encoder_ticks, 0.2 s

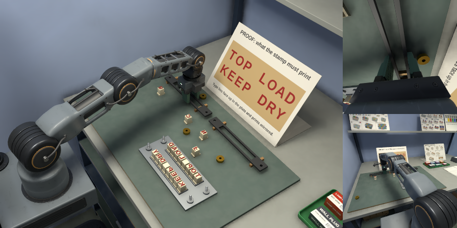R joints -11 74 32 1 75 -80, 693 120 39, 0 1 -100, 100 1 0, 35. Torso joints 504. Base. Camera -12 -851 1070, 39 62 -69, 84 -54 0
1928,2887,2408,2055,2897,1134,35,504,0,0,2048

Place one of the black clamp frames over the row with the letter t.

1939,2810,2515,2055,2867,1123,0,504,0,0,2048
